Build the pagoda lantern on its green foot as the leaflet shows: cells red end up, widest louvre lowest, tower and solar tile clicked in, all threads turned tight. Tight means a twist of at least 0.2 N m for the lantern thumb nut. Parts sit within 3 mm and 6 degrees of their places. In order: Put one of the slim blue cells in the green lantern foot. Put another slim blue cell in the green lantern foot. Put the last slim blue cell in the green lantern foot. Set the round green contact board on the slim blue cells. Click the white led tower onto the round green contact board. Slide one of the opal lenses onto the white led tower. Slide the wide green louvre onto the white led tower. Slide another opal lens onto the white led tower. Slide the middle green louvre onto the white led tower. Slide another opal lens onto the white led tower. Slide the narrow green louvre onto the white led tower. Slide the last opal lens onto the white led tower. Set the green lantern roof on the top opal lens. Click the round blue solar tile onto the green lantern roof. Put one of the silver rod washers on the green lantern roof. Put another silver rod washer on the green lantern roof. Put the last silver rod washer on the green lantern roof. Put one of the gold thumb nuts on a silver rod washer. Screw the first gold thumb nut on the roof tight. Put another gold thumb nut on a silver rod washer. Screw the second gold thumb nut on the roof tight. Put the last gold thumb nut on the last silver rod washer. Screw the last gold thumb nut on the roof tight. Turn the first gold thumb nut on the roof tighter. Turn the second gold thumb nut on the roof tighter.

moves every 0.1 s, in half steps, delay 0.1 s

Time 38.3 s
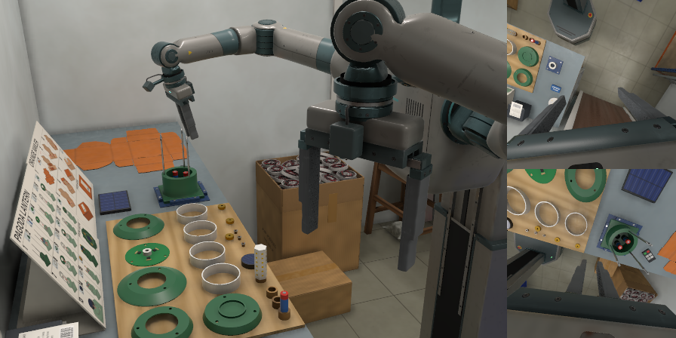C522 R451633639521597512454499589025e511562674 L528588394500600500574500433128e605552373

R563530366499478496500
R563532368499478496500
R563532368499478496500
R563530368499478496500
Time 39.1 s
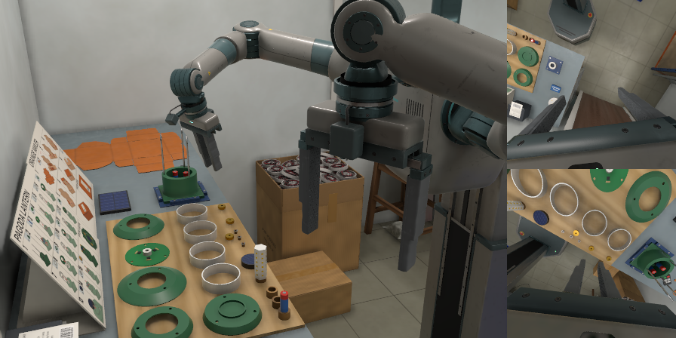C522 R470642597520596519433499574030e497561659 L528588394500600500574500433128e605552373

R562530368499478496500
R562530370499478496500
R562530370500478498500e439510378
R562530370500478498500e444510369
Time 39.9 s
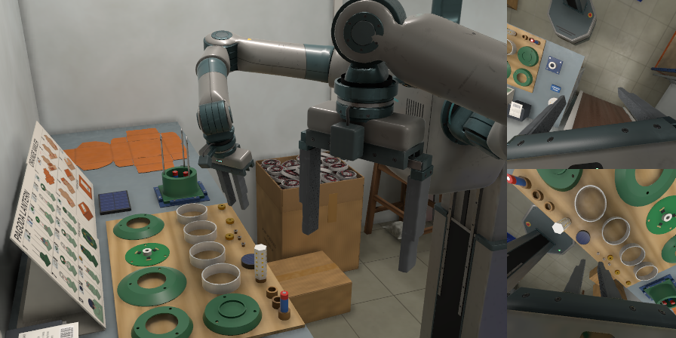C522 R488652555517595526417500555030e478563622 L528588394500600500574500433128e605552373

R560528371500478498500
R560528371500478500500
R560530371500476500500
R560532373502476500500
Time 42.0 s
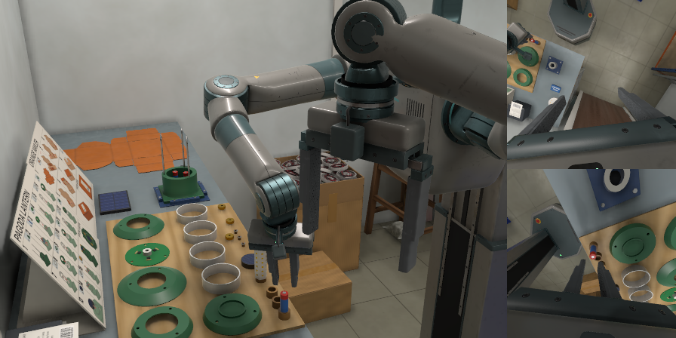C522 R513670496508594533402500522030e482579551 L528588394499600500574500433128e605552373

hold
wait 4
R500510500
R500522500
R502534500
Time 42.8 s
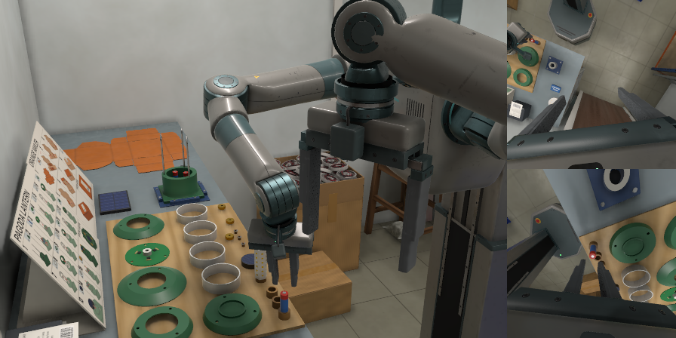C522 R513671497508594533402500522030e482580551 L528588394500600500574500433128e605552373

R502538500
R500538502
R500532502500500502500
R501522504
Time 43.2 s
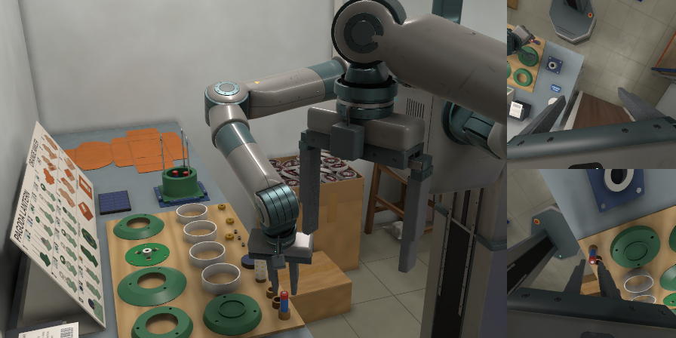C522 R513677496508594533402500522030e483584550 L528588393500600500574500433128e605552373

hold
hold
R502500502
R502498502500500500470
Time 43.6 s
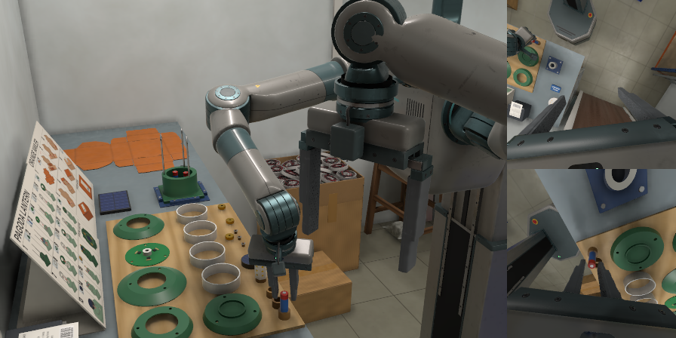C522 R513679496507594534402500522030e483585549 L528588394500600500574500433128e605552373

hold
hold
hold
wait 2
R500482502
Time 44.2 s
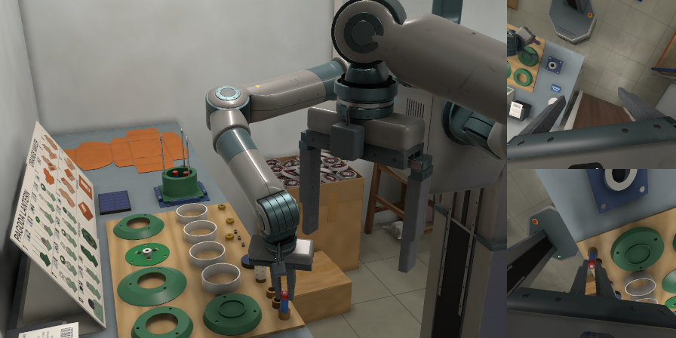C522 R513679496508594534402500522017e483585549 L528588394500600500574500433128e605552373

R500464502
R499440504
R498426511
R485416535
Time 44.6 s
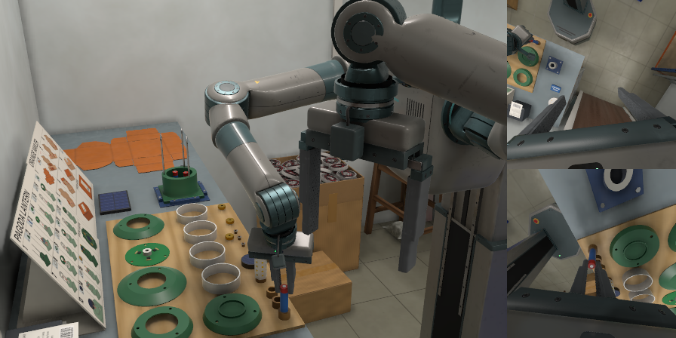C522 R513672497507594534402500522017e482581550 L528588394500600500574500433128e605552373

R472412563
R458410592
R451412607
R446418616
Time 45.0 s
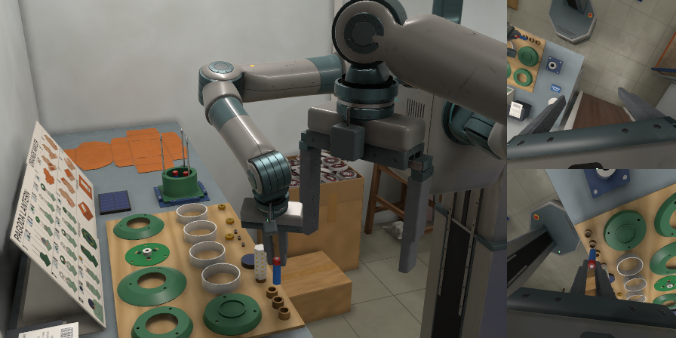C522 R507658508507594533402500522017e478570564 L528588394500600500574500433128e605552373

R445426622
R441440625
R440450629e490458637
R439458634e497464642
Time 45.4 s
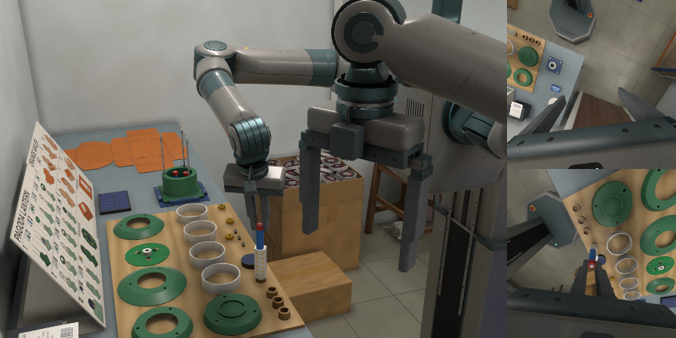C522 R498648527507594533402500522017e474562586 L528588394499600500574500433128e605552373

R437464636e505468641
R437466636
R437466636
R437466636
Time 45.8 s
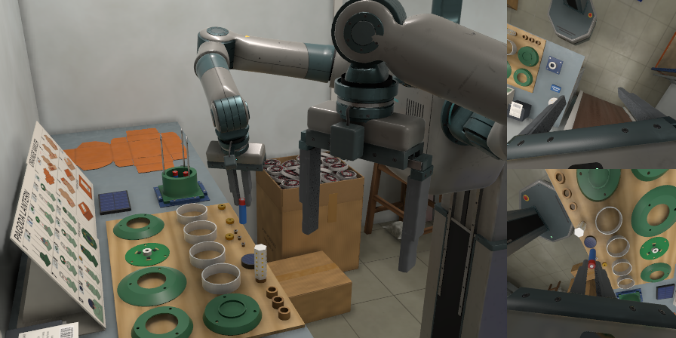C522 R487642549508594533402500522017e476558609 L528588394499600500574500433128e605552373

R437466636
R437466636
R437466636e545486624
R437468636
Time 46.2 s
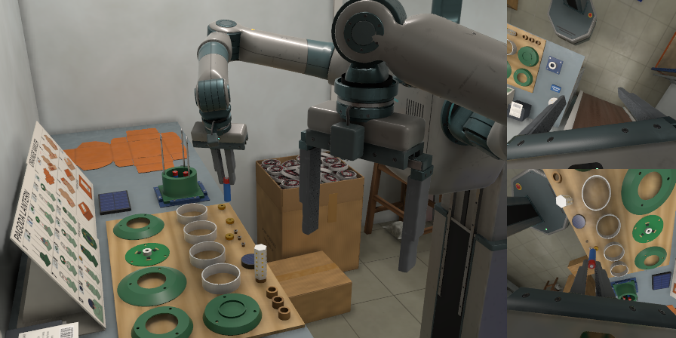C522 R477637570508594533402500522017e482556631 L528588394499600500574500433128e605552373

R437466634
R437468634
R437466636
R437468636e555498588
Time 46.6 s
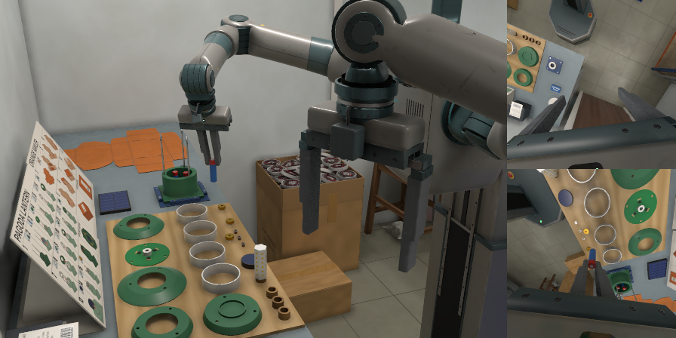C522 R467632591508594533402500522017e491555648 L528588394499600500574500433128e605552373

R437468636500498500500
R437466634
R437466634
R437466636
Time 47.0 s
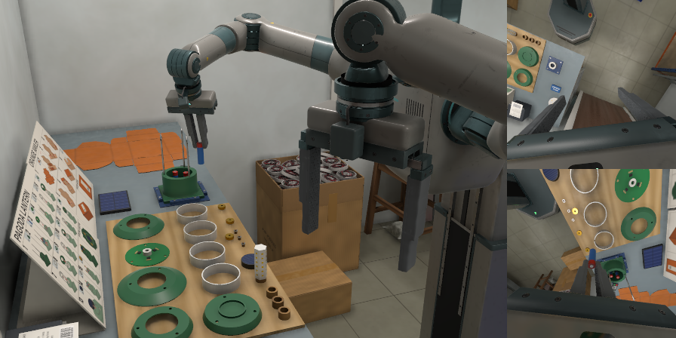C522 R457627613508594532402501522017e500556661 L528588394499600500574500433128e605552373

R437466636e537502543
R437468636e532496533
R437468634e527500528
R435470634e519498519
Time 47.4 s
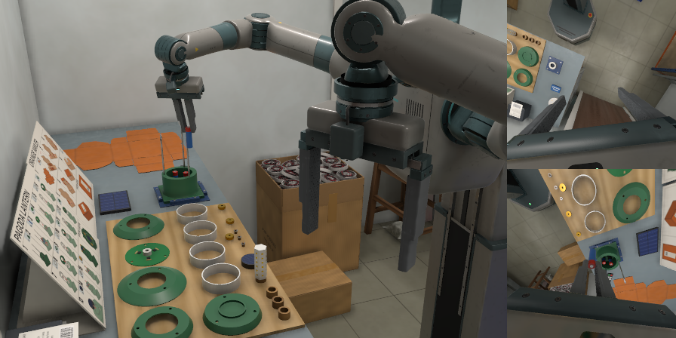C522 R446622634508594532402501522017e506556668 L528588394500600500574500433128e605552373

R437474634
R437482632
R441492625
R454504601
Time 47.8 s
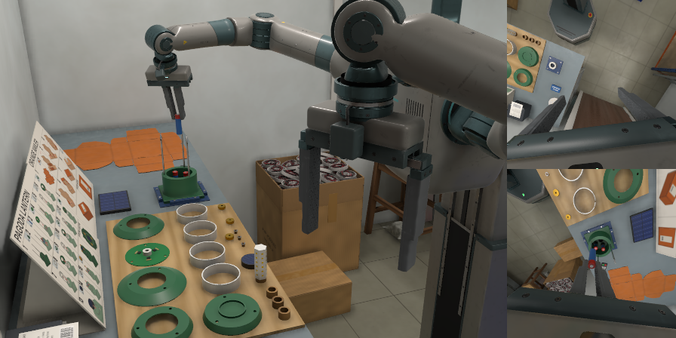C522 R436619656508594532402501522017e508557670 L528588394499600500574500433128e605552373

R467512570
R482512537
hold
hold
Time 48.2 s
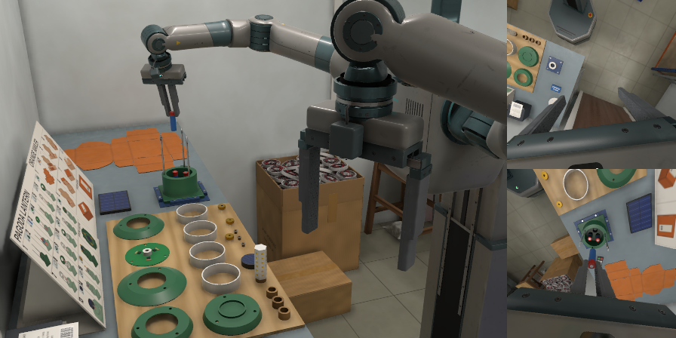C522 R432621665508594533402501521017e508558670 L528588394500600500574500433128e605552373

R500498500
hold
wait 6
R504498497
hold
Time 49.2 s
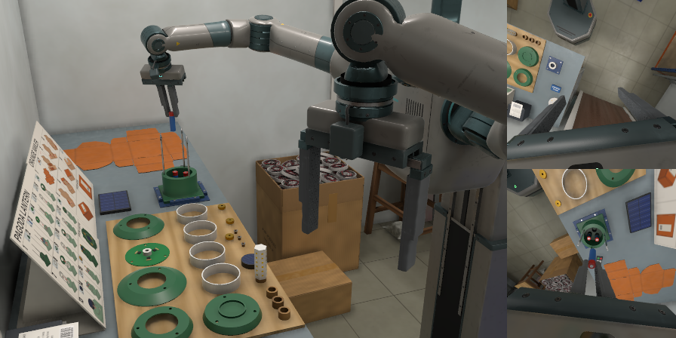C522 R432621665508594533402500521017e508558670 L528588394500600500574500433128e605552373

hold
hold
hold
R502514500
R502532502
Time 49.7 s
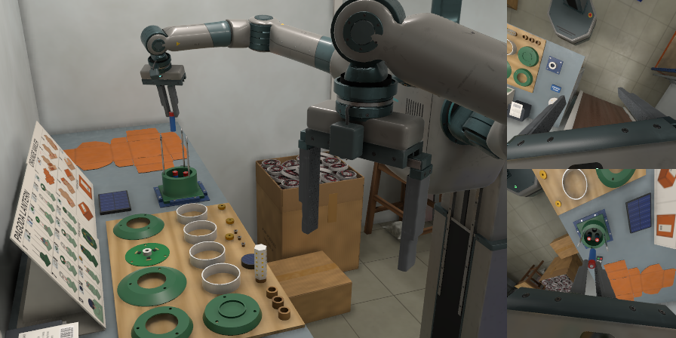C522 R432621664507594533402500521017e508558670 L528588394500600500574500433128e605552373

R502558502
R504576501
R504598501
R504612499e491534495
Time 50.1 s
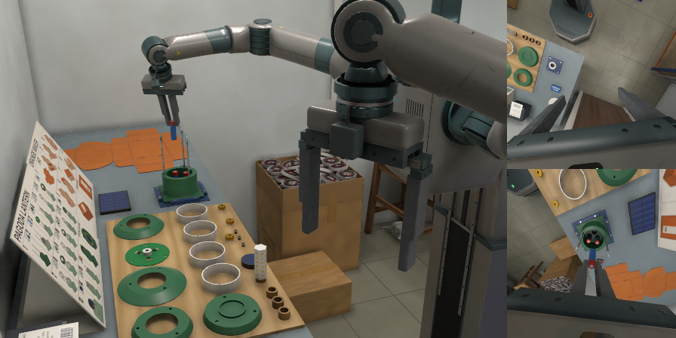C522 R432633665508594533402500521017e507562670 L528588394500600500574500433128e605552373

R502622500500500502500
R502624500
R502624500
R504622499
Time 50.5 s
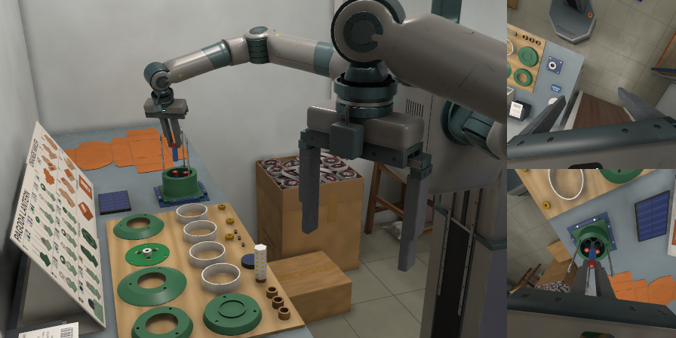C522 R432653665508594534402500522017e505569669 L528588394500600500574500433128e605552373

R504610499
R504594501
R502578502
R502566500
